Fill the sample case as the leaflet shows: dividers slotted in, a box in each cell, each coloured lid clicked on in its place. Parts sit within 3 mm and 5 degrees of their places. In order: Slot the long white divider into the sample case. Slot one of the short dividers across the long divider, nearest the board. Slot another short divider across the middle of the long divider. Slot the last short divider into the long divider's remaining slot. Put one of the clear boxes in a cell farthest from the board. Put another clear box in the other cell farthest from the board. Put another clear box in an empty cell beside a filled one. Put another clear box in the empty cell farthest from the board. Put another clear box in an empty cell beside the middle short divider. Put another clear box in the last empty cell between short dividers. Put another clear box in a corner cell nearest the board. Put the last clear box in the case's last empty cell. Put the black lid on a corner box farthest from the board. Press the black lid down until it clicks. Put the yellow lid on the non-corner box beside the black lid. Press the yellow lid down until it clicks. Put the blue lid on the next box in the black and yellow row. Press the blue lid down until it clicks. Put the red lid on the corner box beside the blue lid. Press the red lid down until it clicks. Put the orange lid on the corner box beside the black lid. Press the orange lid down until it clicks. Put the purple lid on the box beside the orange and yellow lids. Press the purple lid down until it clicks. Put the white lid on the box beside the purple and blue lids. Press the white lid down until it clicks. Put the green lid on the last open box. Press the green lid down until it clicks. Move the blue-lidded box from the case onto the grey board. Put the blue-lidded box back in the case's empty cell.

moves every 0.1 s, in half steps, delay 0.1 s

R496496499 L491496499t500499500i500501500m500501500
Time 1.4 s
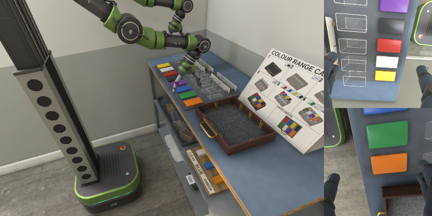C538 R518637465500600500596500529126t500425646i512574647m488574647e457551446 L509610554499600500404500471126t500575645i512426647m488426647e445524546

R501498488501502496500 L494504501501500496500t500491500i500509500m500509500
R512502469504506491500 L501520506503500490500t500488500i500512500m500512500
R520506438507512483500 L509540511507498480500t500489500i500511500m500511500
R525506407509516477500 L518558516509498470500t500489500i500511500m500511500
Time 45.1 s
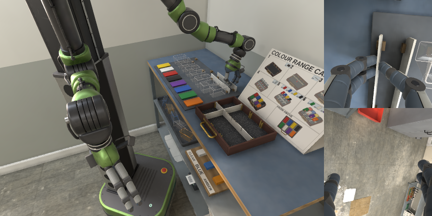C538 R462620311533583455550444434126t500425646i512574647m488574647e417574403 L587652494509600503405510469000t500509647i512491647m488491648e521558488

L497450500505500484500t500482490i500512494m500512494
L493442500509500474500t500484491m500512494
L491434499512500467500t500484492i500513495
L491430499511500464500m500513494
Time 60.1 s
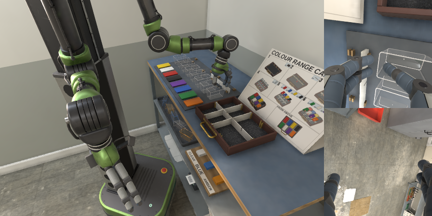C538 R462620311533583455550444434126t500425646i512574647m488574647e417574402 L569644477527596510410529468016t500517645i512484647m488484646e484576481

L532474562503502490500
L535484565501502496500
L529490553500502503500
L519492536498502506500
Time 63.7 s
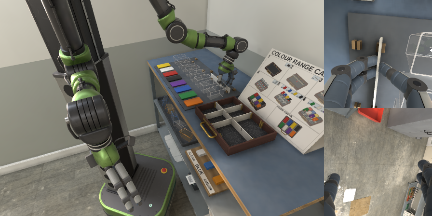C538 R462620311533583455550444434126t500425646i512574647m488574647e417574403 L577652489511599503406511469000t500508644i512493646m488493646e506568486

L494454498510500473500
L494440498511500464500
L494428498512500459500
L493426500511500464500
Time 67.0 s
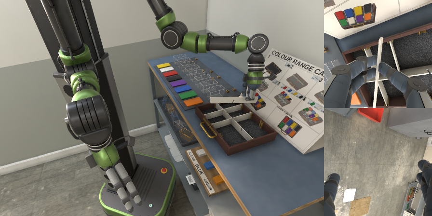C538 R462620311533583455550444434126t500425646i512574647m488574647e417574403 L583631423501598522492522403000t500507644i512493646m488493646e505567463

L508532414491454499500
L505534417491458499500
L503532431492464497500
L503524448494472498500
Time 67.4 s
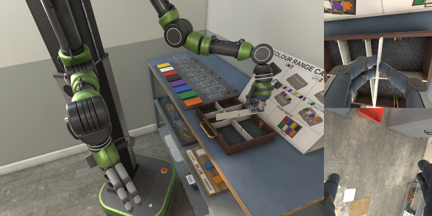C538 R462620311533583455550444434126t500425646i512574647m488574647e417574403 L584637408496598517518518403000t500508644i512493646m488493646e509563457

L502514470495484496500
L499506487497492498500
hold
L497498500
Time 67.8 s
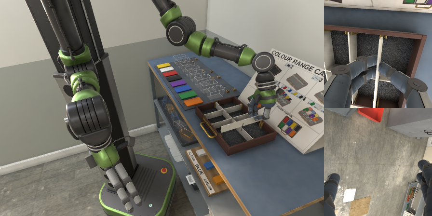C538 R462620311533583455550444434126t500425646i512574647m488574647e417574403 L585640401495599514531515406000t500508644i512493646m488493646e511560453

hold
hold
L500508503
L502520504
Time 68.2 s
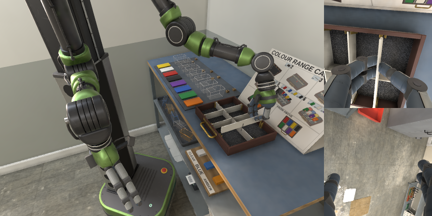C538 R462620311533583455550444434126t500425646i512574647m488574647e417574403 L585640401495599514531514406000t500508644i512493646m488493646e510561454

L501530506
L500534503
L499536502
L497534500
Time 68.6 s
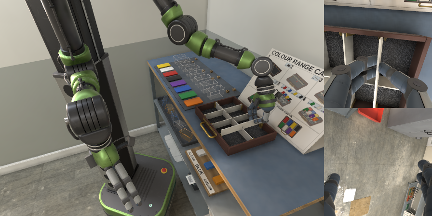C538 R462620311533583455550444434126t500425646i512574647m488574647e417574403 L585645401495599514531515406000t500508644i512493646m488493646e512559453

L499532502
L497530500
L496520502
hold
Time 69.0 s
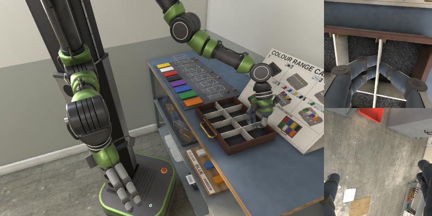C538 R462620311533583455550444434126t500425646i512574647m488574647e417574403 L585651401495599514531515406000t500508644i512493646m488493646e515556451

hold
hold
hold
hold
hold
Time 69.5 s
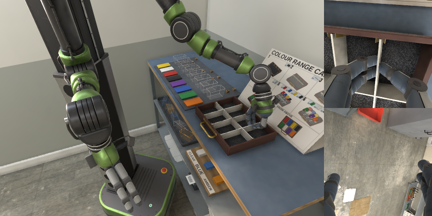C538 R462620311533583455550444434126t500425646i512574647m488574647e417574403 L585652401495599514531514406000t500508644i512493646m488493646e515556451

hold
hold
L498500503t500493497i500507497m500506497
Lt500499500i500501500m500501500
Lt500502500i500499500m500499500
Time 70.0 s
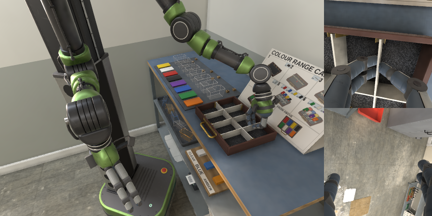C538 R462620311533583455550444434126t500425646i512574647m488574647e417574403 L585652401495599514531514406000t500508644i512493646m488493646e515556451

Lt500503500i500497500m500497500
Lt500504500i500496500m500496500
Lt500508500i500491500m500491500
Lt500517500i500484500m500484500
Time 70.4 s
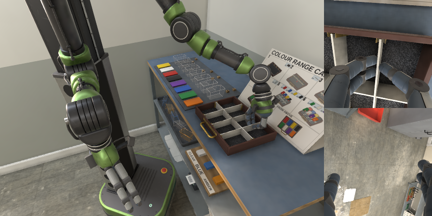C538 R462620311533583455550444434126t500425646i512574647m488574647e417574403 L585652401495599514531514406004t500511645i512490647m488490646e515556451

Lt500523500i500477500m500477500
Lt500520500i500479500m500480500
Li500486500m500486500
Lt500506500
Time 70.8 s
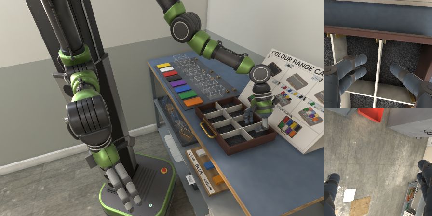C538 R462620311533583455550444434126t500425646i512574647m488574647e417574403 L585652401495599514531514406045t500532645i512470647m488470647e515556451

hold
hold
hold
L497486500
L497466500
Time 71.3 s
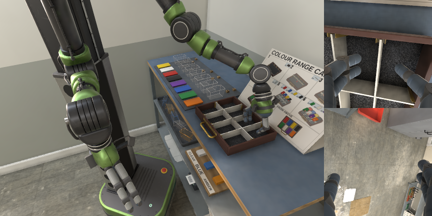C538 R462620311533583455550444434126t500425646i512574647m488574647e417574403 L585652401495599514531514406057t500538645i512464647m488464646e515556451

L495442506
L493420517
L483424544498500499500
L470448579497500498500
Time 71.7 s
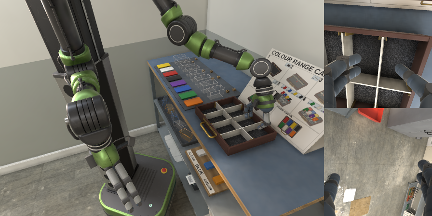C538 R462620311533583455550444434126t500425646i512574647m488574647e417574403 L585644402496599513531514406057t500538645i512464647m488464646e511560454

L460476610494500498500
L453492626494500498500
L454498632494500498500
L451498633494500498500
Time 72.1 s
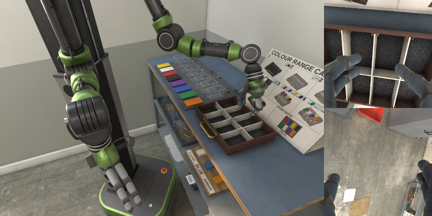C538 R462620311533583455550444434126t500425646i512574647m488574647e417574403 L579637417497599510531511406057t500538645i512464647m488464646e498570465

L452498631493500500500
L452500631493500500500
L452500631
L452500631496500499500
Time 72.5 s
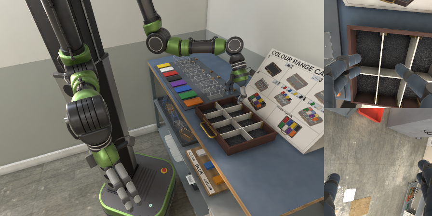C538 R462620311533583455550444434126t500425646i512574647m488574647e417574403 L571637439498600506531506405057t500538645i512464647m488464646e484576476

L452498628494500498500
L453498626494500498500
L458498613494500498500
L466498591
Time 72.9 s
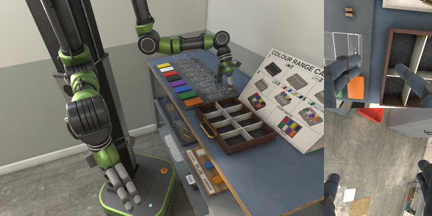C538 R462620311533583455550444434126t500425646i512574647m488574647e417574402 L563637461500600502531502405057t500538645i512464647m488464646e472578481

L476500561
L487500532500500500500
hold
hold
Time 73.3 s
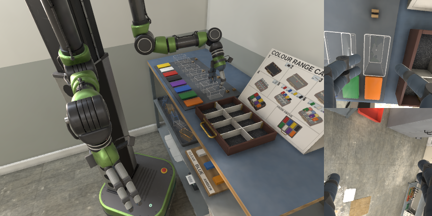C538 R462620311533583455550444434126t500425646i512574647m488574647e417574402 L559637473500600500531500405057t500538645i512464647m488464646e467578482

hold
L499510502
L499524502
L499536502
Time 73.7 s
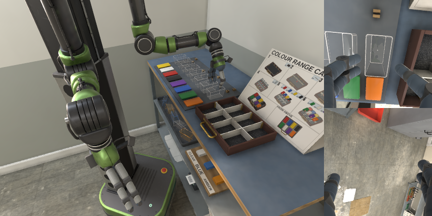C538 R462620311533583455550444434126t500425646i512574647m488574647e417574402 L559638473500600500531500405057t500538645i512464647m488464646e467578482

L499542502
L499538502
L499532502
L497520500
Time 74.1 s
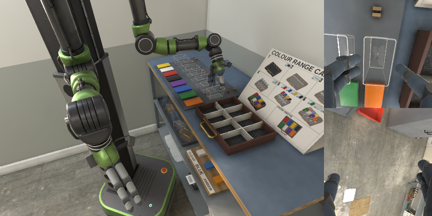C538 R462620311533583455550444434126t500425646i512574647m488574647e417574402 L559645473500600500531500405057t500538645i512464647m488464646e468578482

hold
hold
hold
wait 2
L500498500
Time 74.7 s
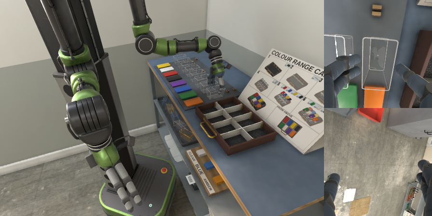C538 R462620311533583455550444434126t500425646i512574647m488574647e417574402 L559647473500600500531500405057t500538645i512464647m488464646e468578482

hold
hold
L498498499
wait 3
Lt500495500i500505500m500505500
hold
Li500505500
Lt500499500i500501500m500501500
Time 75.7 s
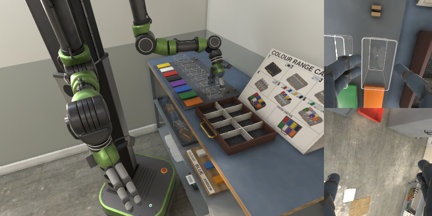C538 R462620311533583455550444434126t500425646i512574647m488574647e417574402 L559647473500600500531500405051t500535645i512466647m488466646e469578482

Lt500495499i500504499m500504499
Lt500491499i500507499m500507499
Lt500489498i500509499m500508499
Li500508499
L497486500t500489498i500509498m500509499
L497466500t500490498
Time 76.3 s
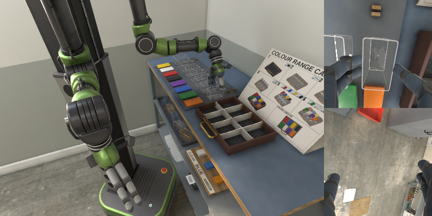C538 R462620311533583455550444434126t500425646i512574647m488574647e417574402 L559647473500600500531500405046t500532645i512469647m488469646e469578482

L497442493
L498420479t500491498m500508498
L499420450i500507499
L499442416t500492499m500507499
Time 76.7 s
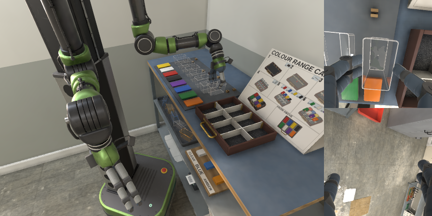C538 R462620311533583455550444434126t500425646i512574647m488574647e417574402 L559637471500600500531500405046t500532645i512469647m488469647e467578482

L499468386
L499486368
L500494364500500500500
L499498361
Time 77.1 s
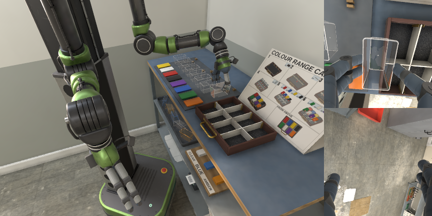C538 R462620311533583455550444434126t500425646i512574647m488574647e417574402 L559631452500600501531501405046t500532645i512469647m488469647e468578481

L501500362
L498500363t500493499i500506499m500506499
L499498361
L498498363
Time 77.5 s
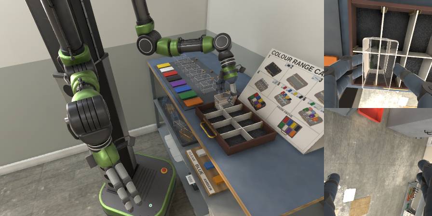C538 R462620311533583455550444434126t500425646i512574647m488574647e417574402 L560631429500600501531501405046t500532645i512469647m488469647e474577478

L501498362m500505499
L501500362i500505499
L500502364
L498508366500500500500
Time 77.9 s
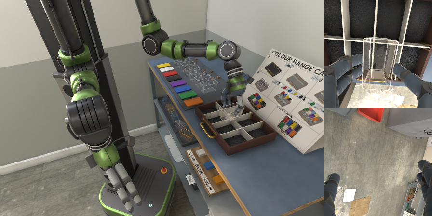C538 R462620311533583455550444434126t500425646i512574647m488574647e417574402 L561632409500600501531501405046t500532645i512469647m488469647e482575471

L499512381
L499514406
L497510439
L498504469
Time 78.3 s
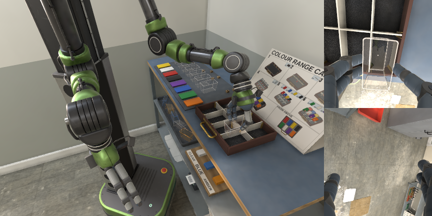C538 R462620311533583455550444434126t500425646i512574647m488574647e417574402 L561634386499600502531502405046t500532645i512469647m488469647e490571460

hold
L498498499
hold
hold
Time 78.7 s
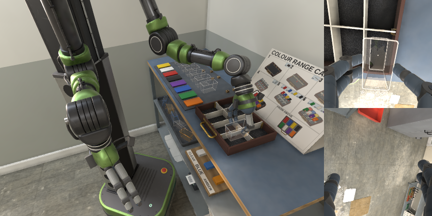C538 R462620311533583455550444434126t500425646i512574647m488574647e417574403 L561634384499600501531502405046t500532645i512469647m488469647e491570457

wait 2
L499514502
L498532503497500500500
L498546503
L498550503497500500500
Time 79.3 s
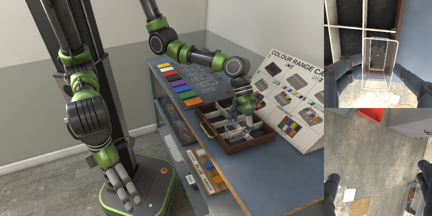C538 R462620311533583455550444434126t500425646i512574647m488574647e417574403 L561637384499600501531501405046t500532645i512469647m488469647e492570457

L498544503
L498534503
L498520503
hold
